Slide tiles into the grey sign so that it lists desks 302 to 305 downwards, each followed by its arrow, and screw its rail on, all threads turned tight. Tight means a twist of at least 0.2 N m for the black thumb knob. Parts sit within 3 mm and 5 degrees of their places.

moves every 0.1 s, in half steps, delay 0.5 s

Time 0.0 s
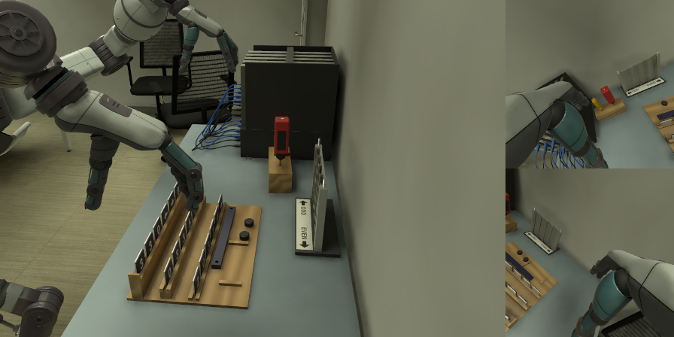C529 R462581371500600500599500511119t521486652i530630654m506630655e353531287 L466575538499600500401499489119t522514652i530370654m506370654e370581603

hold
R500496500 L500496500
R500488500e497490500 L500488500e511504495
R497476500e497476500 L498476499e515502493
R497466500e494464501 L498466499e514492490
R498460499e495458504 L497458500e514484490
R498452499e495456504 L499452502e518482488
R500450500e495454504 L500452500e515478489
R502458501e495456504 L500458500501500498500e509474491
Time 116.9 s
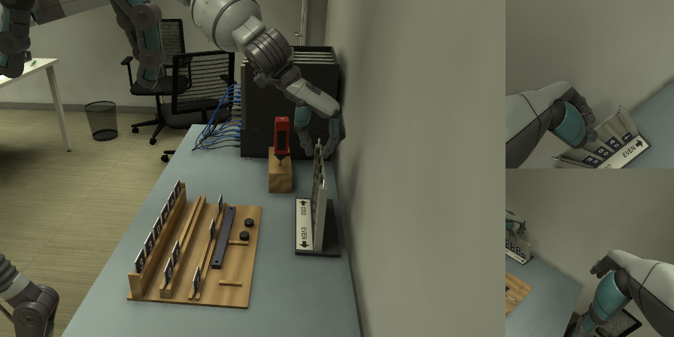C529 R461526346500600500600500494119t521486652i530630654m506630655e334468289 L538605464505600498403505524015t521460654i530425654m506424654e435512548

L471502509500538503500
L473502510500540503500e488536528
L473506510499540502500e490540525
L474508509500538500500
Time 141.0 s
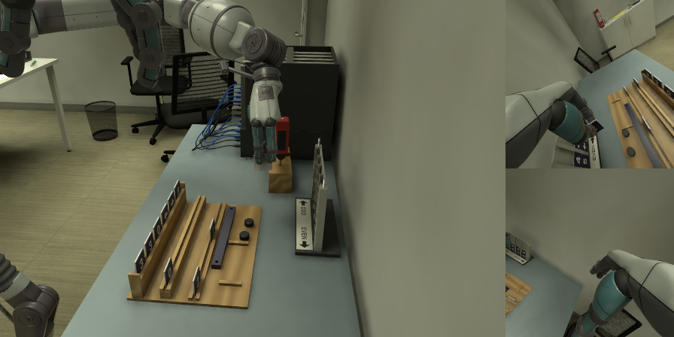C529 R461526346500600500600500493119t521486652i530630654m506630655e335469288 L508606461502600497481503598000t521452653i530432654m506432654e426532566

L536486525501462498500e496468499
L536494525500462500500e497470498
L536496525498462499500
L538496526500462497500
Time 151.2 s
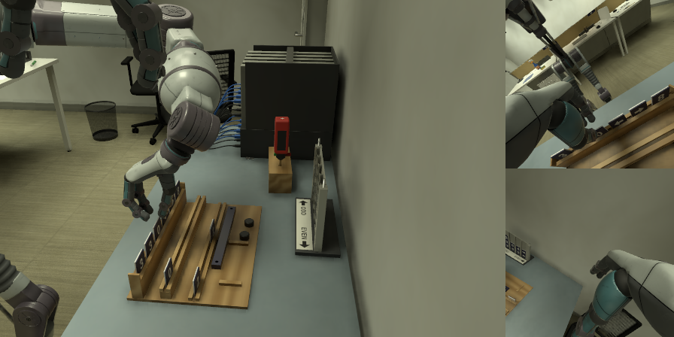C529 R461526346500600500600500493119t521486652i530630654m506630655e335469288 L443634441500600500600500492015t521460653i530425655m505425655e443549536

L498534499
L498532499
L500524500t500498500i500501500m500502500
L500514500t500495500i500505500m500505500
L500506500m500505500
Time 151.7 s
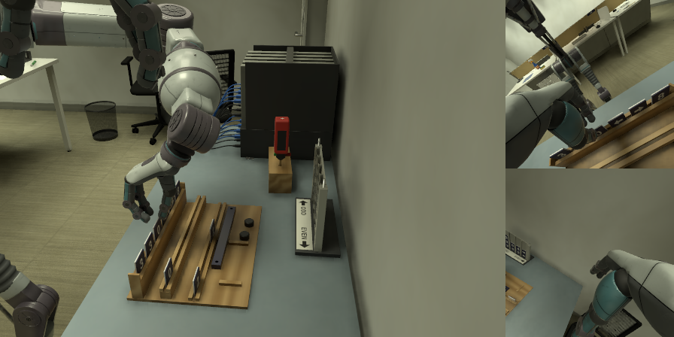C529 R461526346500600500600500493119t521486652i530630654m506630655e335469288 L443636441500600500600500492015t521460653i530425655m505425655e443549536

Lt500495500i500505500m500505500
Lt500495500i500505500m500505500
Li500505500m500505500
Lt500499499i500501499m500501499
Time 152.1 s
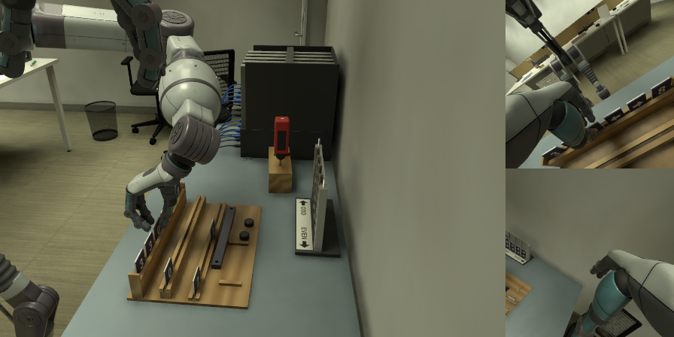C529 R461526346500600500600500493119t521486652i530630654m506630655e335469288 L443642441500600500600500492014t521459653i530425655m505425655e443553535

Lt501493497i499503498m501502498
L500492500t502488496i499506497m501503498
L500480500t502485495i499509497m501504498e502482501
L502460501500498500500e502472504
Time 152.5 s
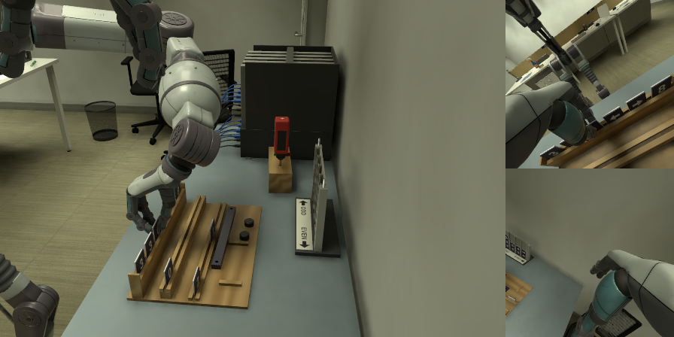C529 R461526346500600500600500493119t521486652i530630654m506630655e335469288 L443643441500600500600500492003t521454654i530431655m505431655e443554535

L504442501500496500500t501487496e500468510
L514428505500486500500e495466521
L526422508500476500500e490462532
L537436514499468502500e487470535
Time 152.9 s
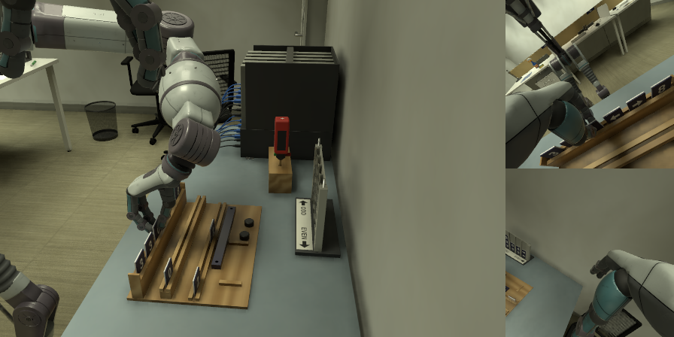C529 R461526346500600500600500493119t521486652i530630654m506630655e335469288 L443642441500600500600500492001t521453653i530432654m506432654e443552535

L540456516499464502500e485482536
L543472515499462502500e484490533
L542480513498462499500e484492533
L540488513500464500500e485496531
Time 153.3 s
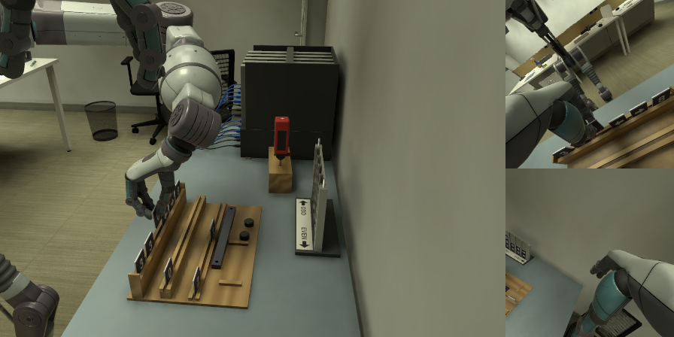C529 R461526346500600500600500493119t521486652i530630654m506630655e334469288 L445629442501600500600499499000t521452653i529432654m506432654e442545540

L541488514498464499500e484496530
L541484514497462500500e483494532
L540486516497462500500e483494532
L540488516498464499500
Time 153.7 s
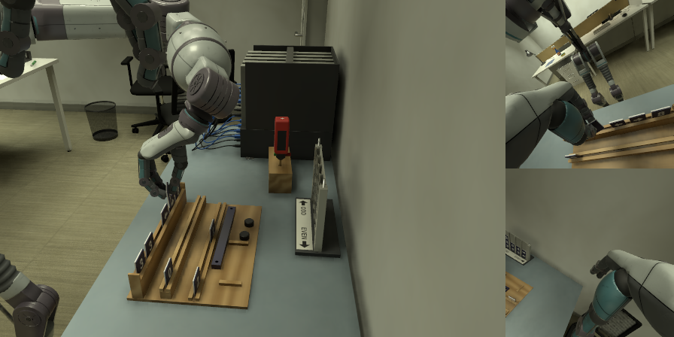C529 R461525346500600500600500493119t521486652i530630654m506630655e335469288 L454619445500600499597500525000t521452653i529432654m506432654e439541547

L544484514498464499500
L542484513498462499500
L540486513498462499500
L538486515498464499500e483488525
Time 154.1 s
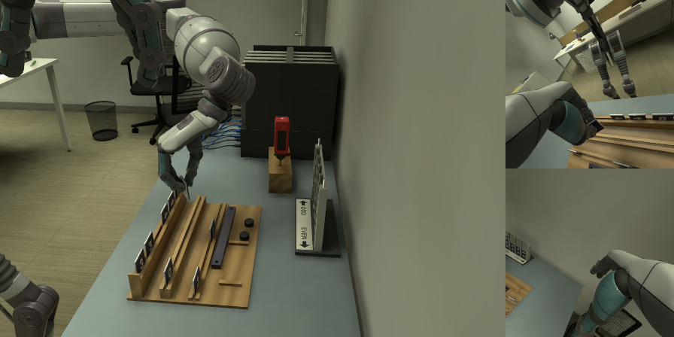C529 R461525346500600500600500493119t521486652i530630654m506630655e334469288 L461617447500600499588500548000t521452653i529432654m506432654e436540552

L538486515498464499500e485484521
L541486514498462499500e485486521
L541488514500462500500
L541484514498464499500
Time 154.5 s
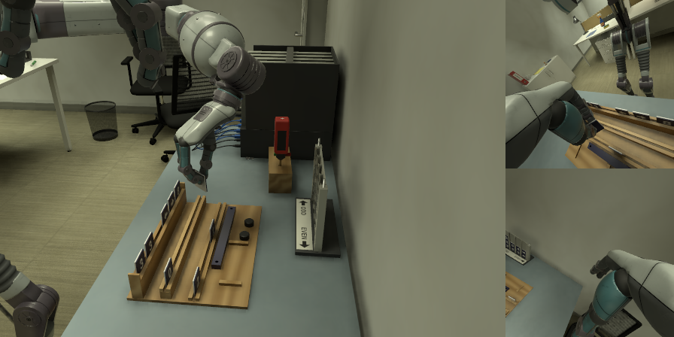C529 R461526346500600500600500493119t521486652i530630654m506630655e335469288 L471613451500600498569501573000t521452653i529432654m506432654e432540559

L541484514498464499500
L540486513498462499500
L540486513498462499500e486482517
L541486514498464499500e488480514
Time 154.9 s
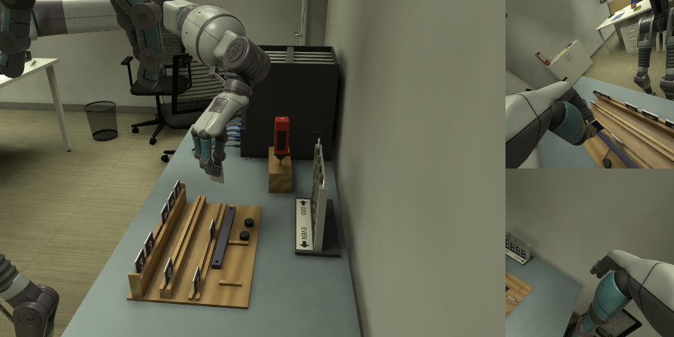C529 R461526346500600500600500493119t521486652i530630654m506630655e335469288 L480611454501600498546501589000t521452653i529432654m506432654e429537563

L541486514498464499500e488480514
L540486513498464499500
L540486513498462499500
L541486514500462497500
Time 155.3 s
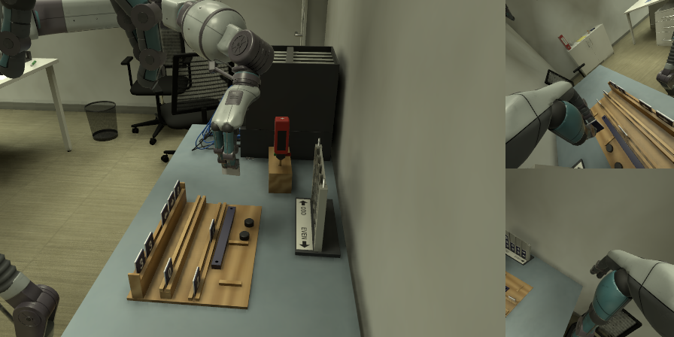C529 R461526346500600500600500493119t521486652i530630654m506630655e335469288 L489607456501600498520502598000t521452653i529432654m506432654e426535567

L541486514500464497500e494472505
L540486513498464499500
L540486513498462499500
L541488514498462499500
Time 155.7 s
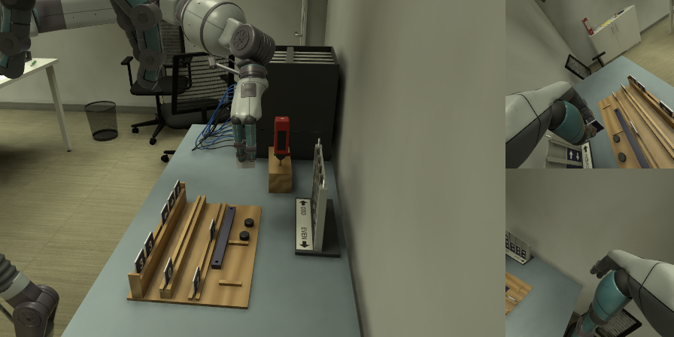C529 R461526346500600500600500493119t521486652i530630654m506630655e335469288 L497605459502600498496502600000t521452653i529432654m506432654e424532568

L540492513500464500500e500466493
L540492513501464498500
L542492513500462497500
L541498512498462499500
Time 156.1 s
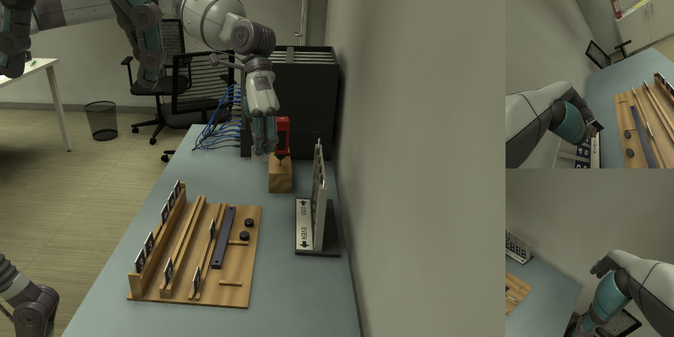C529 R461526346500600500600500493119t521486652i530630654m506630655e335469288 L506602462502600498469503595000t521452653i529432654m506432654e423527569

L540498513500464500500e508468481
L541498514501464498500e512468476
L542498513501462498500e512474476
L541500512501462498500e512478476
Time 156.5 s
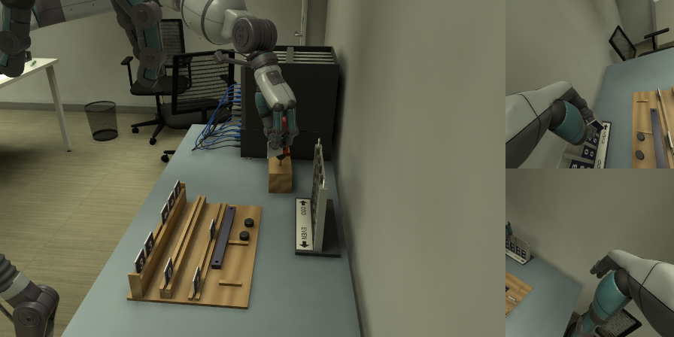C529 R461525346500600500600500493119t521486652i530630654m506630655e334469288 L515599465503600498444503582000t521452653i529432654m506432654e423520568

L541498512500464497500e512480476
L540504513500464500500e518488471
L541502514500462500500e518492471
L540504513501462498500e520494468
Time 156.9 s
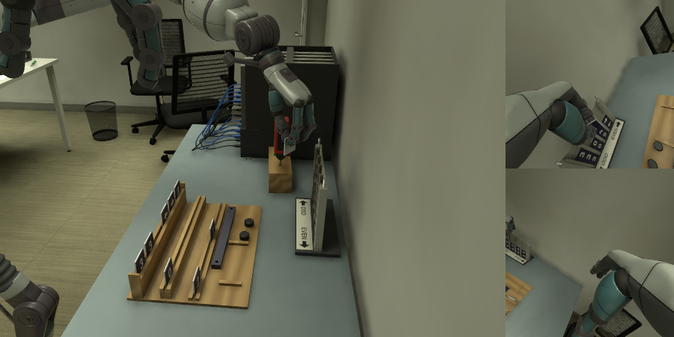C529 R461526346500600500600500493119t521486652i530630654m506630655e335469288 L524599468503600498423504564000t521452653i529432654m506432654e425514565

L541504512501464498500e517492468
L534516511501468498500
L528518510501474498500
L517524504500484500500
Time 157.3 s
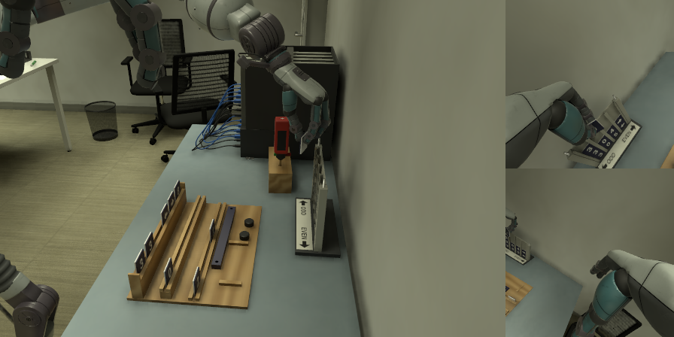C529 R461526346500600500600500493119t521486652i530630654m506630655e335469288 L532599471504600498409504540000t521452653i529432654m506432654e428511559

L509526501500492500500
L503518502
L500506500
L498502499
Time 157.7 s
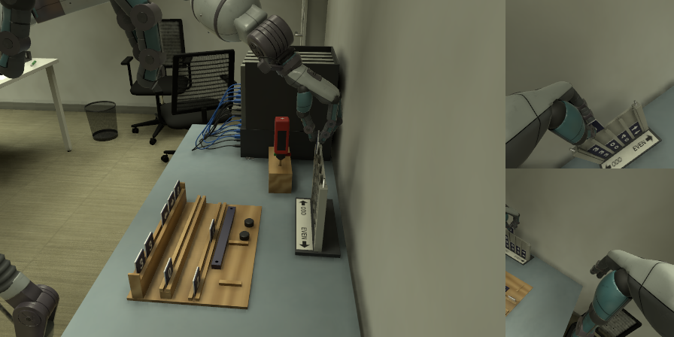C529 R461526346500600500600500493119t521486652i530630654m506630655e335469288 L541601474504600499401504512000t521452653i529432654m506432654e433511552

hold
hold
hold
L499504502500502500500
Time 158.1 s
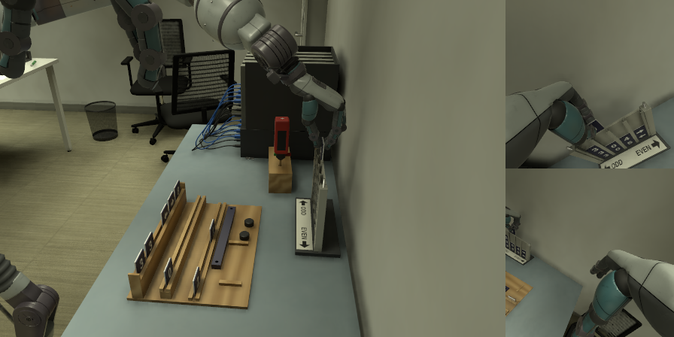C529 R461526346500600500600500493119t521486652i530630654m506630655e335469288 L543605475504600499400504507000t521452653i529432654m506432654e434513551

L498508503501504498500
L499512504501504498500
L500514503
L500516500
